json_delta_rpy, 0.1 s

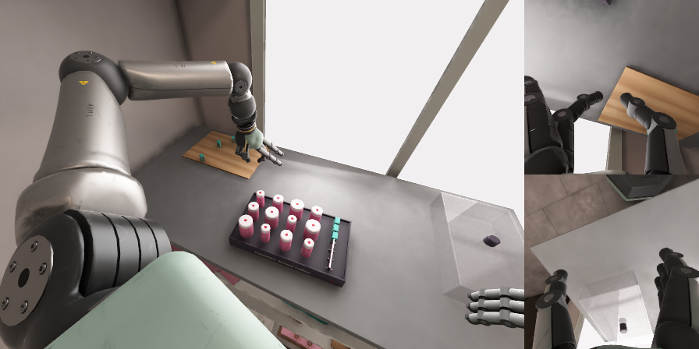R 453 -252 149, 0 0 -100, 0 100 0, 126, tips 0 -75 145, 23 74 147, 0 74 147, -23 74 147. L 546 460 103, 20 3 -98, -51 85 -8, 24, tips 0 22 145, 23 -101 131, 0 -20 146, -23 -100 131. Base. Head 40 44. Camera 117 54 589, 55 47 -69, 65 -76 0

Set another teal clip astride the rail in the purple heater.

{"left": {"position": {"x": 4.3, "y": 23.0, "z": -2.2}, "rotation": {"roll": 0.0, "pitch": -0.8, "yaw": 0.3}, "ring": {"ring_x": 0.0, "ring_y": -1.0, "ring_z": -1.6}}}
